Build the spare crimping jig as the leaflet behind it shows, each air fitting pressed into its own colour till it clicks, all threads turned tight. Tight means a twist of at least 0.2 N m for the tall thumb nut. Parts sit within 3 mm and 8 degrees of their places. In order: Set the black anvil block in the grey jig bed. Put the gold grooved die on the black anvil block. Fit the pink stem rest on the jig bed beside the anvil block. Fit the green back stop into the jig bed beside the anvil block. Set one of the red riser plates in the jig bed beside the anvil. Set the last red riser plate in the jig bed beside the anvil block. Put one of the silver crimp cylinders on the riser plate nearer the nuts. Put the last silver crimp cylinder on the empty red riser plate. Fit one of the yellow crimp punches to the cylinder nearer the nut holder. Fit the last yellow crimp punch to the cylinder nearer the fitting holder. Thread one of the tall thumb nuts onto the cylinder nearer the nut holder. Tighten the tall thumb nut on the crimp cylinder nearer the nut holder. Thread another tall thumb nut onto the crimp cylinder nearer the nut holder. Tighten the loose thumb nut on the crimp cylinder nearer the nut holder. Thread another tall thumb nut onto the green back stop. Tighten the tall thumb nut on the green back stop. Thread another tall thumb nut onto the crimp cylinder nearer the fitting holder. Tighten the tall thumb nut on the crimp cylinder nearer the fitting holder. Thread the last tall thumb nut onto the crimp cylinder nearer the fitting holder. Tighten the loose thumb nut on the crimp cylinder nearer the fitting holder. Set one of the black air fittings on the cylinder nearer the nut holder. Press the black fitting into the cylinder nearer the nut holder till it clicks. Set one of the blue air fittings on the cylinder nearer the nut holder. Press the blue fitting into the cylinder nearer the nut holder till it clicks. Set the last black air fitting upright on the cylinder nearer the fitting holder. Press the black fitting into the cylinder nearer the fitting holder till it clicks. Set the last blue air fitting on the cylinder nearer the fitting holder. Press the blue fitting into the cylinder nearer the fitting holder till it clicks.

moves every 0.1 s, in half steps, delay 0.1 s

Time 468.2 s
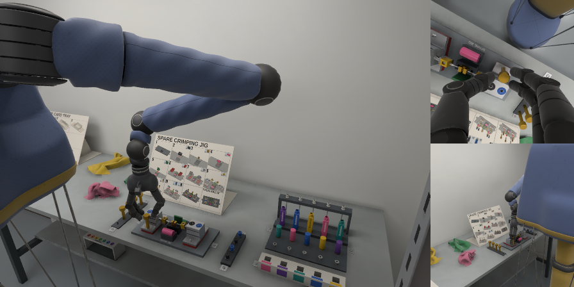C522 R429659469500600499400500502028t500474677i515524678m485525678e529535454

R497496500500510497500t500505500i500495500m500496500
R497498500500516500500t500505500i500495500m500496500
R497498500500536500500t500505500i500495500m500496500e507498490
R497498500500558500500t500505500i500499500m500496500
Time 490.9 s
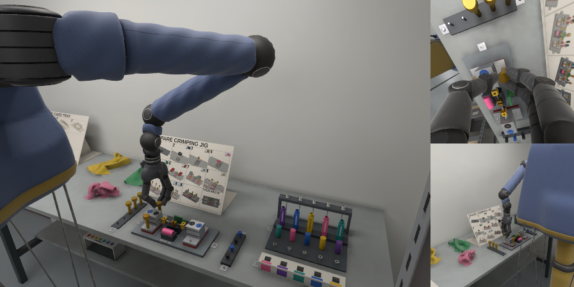C522 R436659488500600499575501566012t500482677i515517678m485517678e526517465

R498500501500594500500e511516481
R498500501501604502500
R498498501501604502500
R498498501500604500500e511520479
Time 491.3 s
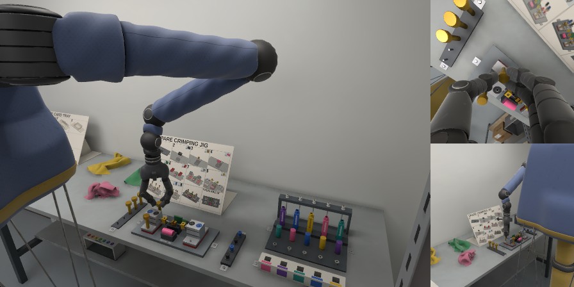C522 R436659488499600499600501510012t500482677i515517678m485517678e527520462

R500500500498602501500
R500500500500598500500i500488495m500489496e511518479
R500498500501598502500
R500498500501600502500e509516478
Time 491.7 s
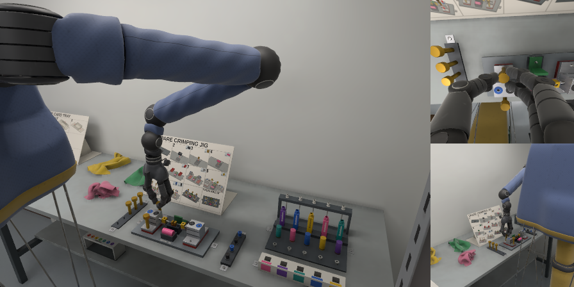C522 R437659489499600500580501440012t500482677i515517678m485517678e529524459

R500498497500600500500
R500498497500600500500e507516482
R500498497501600502500
R500498497501598502500e508510481
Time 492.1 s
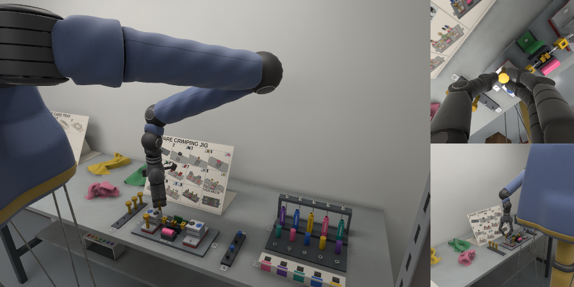C522 R437659489499600501520501402012t500482677i515516678m485516678e530528456

R499498496500598500500
R499498496498600501500
R499498496498600501500
R499498496501600502500e503514485
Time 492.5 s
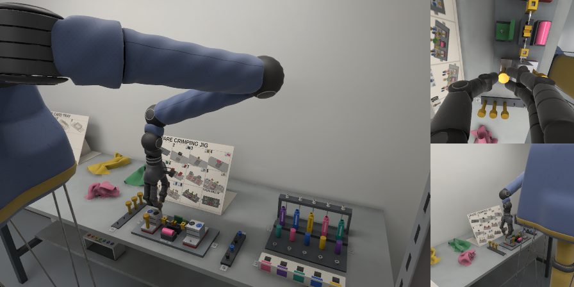C522 R437659489499600501451501413012t500482677i515516678m485516678e531530453

R498498494500598500500
R498498494500598500500
R496498495500600500500e504514489
R496498495501598502500
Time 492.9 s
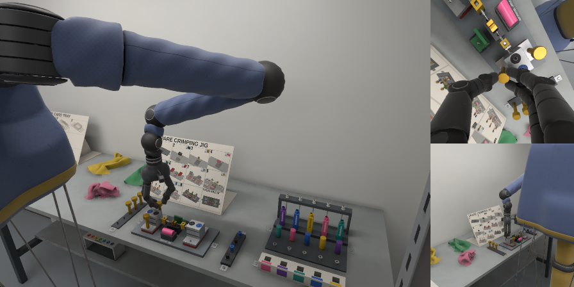C522 R438659488500600501406501467012t500482677i515516678m485517678e531534452

R496498495501598502500e501512489
R496498495498600501500
R495498496498598501500
R495498496500600500500e503514490
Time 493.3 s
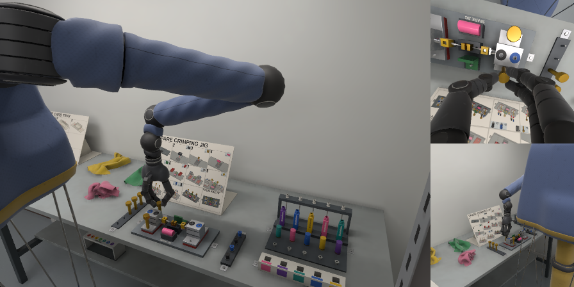C522 R438659488501600501407501537012t500482677i515517678m485517678e531536451

R495498496501600502500
R493498498501598502500e503508490
R494498499500600500500
R494498499500598500500
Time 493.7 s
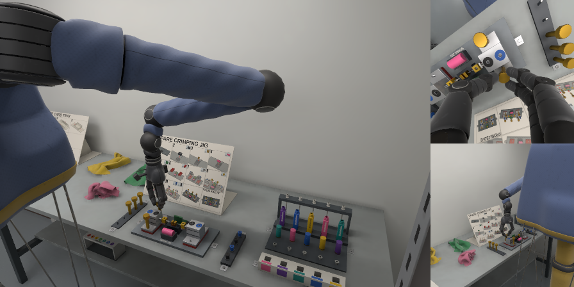C522 R437659487501600500455500589012t500482677i515517678m485517678e531539449

R494498499501598502500
R496498501501592502500e505508486
R497498500500560500500
R497498500500524500500
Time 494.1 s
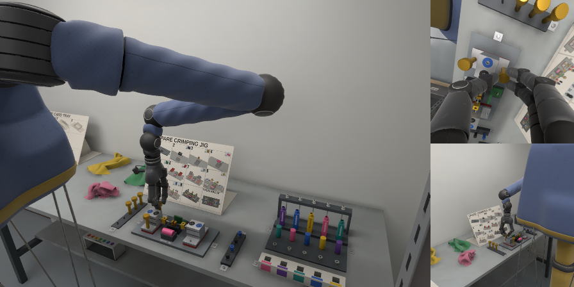C522 R437659487501600499523501597012t500482677i515517678m485517678e530542448

hold
hold
R497498500500492500500t500508497i500494498m500494498e503492498
R497496500500484500500t500500499i500499500m500499500e505474506
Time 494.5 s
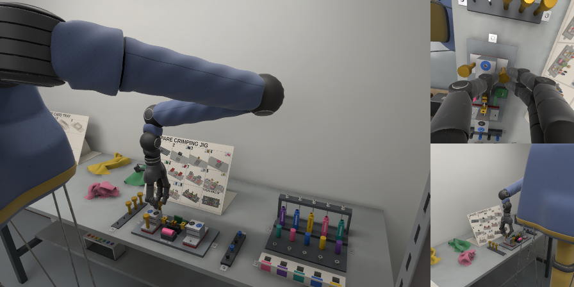C522 R437659487500600499534501594012t500482677i515517678m485517678e530542448

R499496498500468500500t500498500i500501500m500502500e504464512
R499498498498450501500t500497500i500503500m500503500
R499498498498428501500t500497500i500504500m500504500e504484499
R499498498500410500500t500494500i500506500m500506500
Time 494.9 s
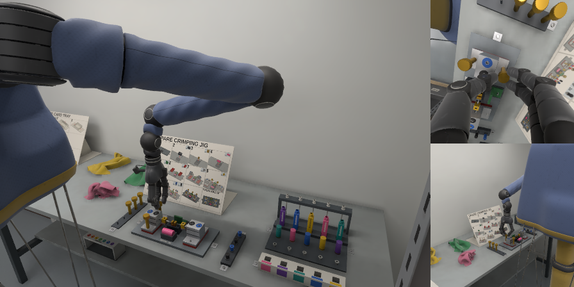C522 R437659487500600499512501599017t500480677i515519678m485519678e530537451

R500496500500400500500i500506500m500506500e502482503
R500496500500398500500i500503500m500504500
R498498501500400500500t500499500m500501500
R498498501500400500500e502482503
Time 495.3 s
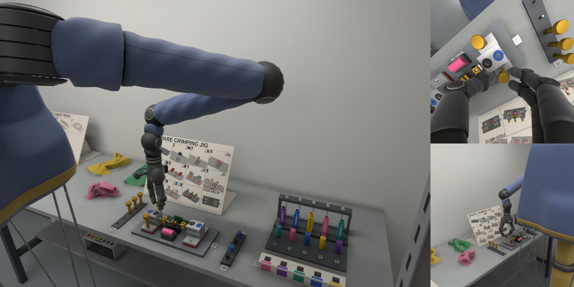C522 R437659487500600499446501584028t500474677i515525678m485525678e530533453

R500498503500400500500
R498496501500400500500
R497498500500398500500e500488503
R497496502500400500500
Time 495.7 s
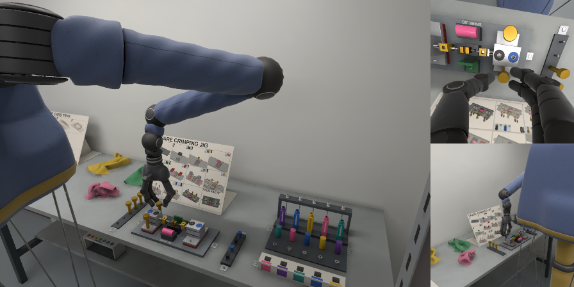C522 R438659488500600499404500527028t500474677i515525678m485525678e530531454

R497498502500404500500
R497498500500406500500e501504494
R497498500500404500500
R494498499500402500500
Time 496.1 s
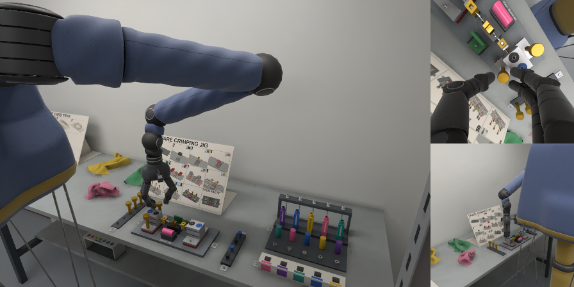C522 R438659488500600499409499458028t500474677i515525678m485525678e530529456

R496496501502402499500e496486508
R494498499500400500500
R496498501500398500500e497480510
R496498501500400500500
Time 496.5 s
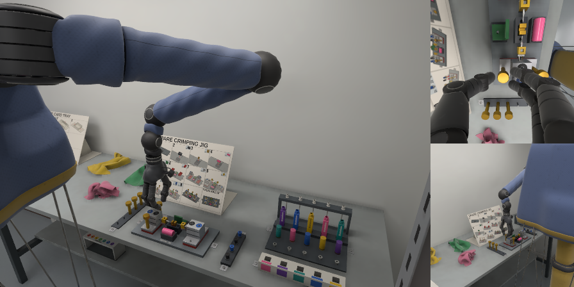C522 R437659489500600499459499409028t500474677i515525678m485524678e529527458

R496496501500400500500
R495498496500400500500e498484507
R496496498500400500500
R494496499500400500500
